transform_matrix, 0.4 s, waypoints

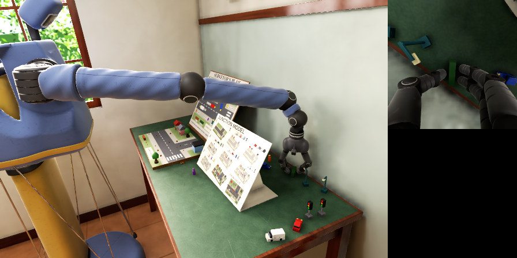R 1065 -444 31, 4 5 -100, -67 74 0, 27, tips 0 -25 176, 15 24 178, -15 24 179. Base. Camera 384 -1256 702, 23 89 -39, 95 -29 -10
matrix: -0.738 -0.674 0.044 1.065 -0.672 0.739 0.046 -0.444 -0.063 0.005 -0.998 0.031; gripper: 0.027; thumb: 0.000 -0.025 0.176; index: 0.015 0.024 0.178; middle: -0.015 0.024 0.179
base: 0.000 0.000 0.000

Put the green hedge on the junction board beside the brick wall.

matrix: -0.737 -0.674 0.047 1.066 -0.672 0.739 0.043 -0.444 -0.064 0.000 -0.998 0.027; gripper: 0.025; thumb: 0.000 -0.024 0.176; index: 0.015 0.022 0.178; middle: -0.015 0.021 0.178
